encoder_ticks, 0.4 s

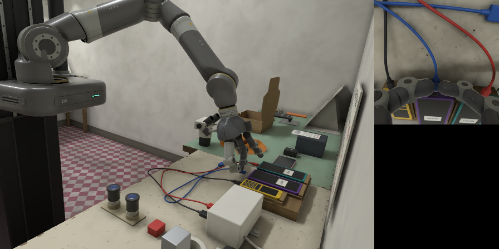R joints -61 60 -48 103 -107 -32 86, 647 204 800, 34 -8 -94, 17 98 -2, 4, tips 0 -16 159, 30 126 156, 0 12 160, -30 124 157. Torso joints 752. Camera 751 -535 1146, -36 89 -28, 92 39 7
1356,2727,1501,3218,826,1686,3029,4,0,-16,159,30,126,156,0,12,160,-30,124,157,752

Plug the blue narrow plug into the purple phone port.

1369,2735,1501,3200,825,1677,3031,0,0,1,147,30,126,155,0,-13,143,-30,127,156,752
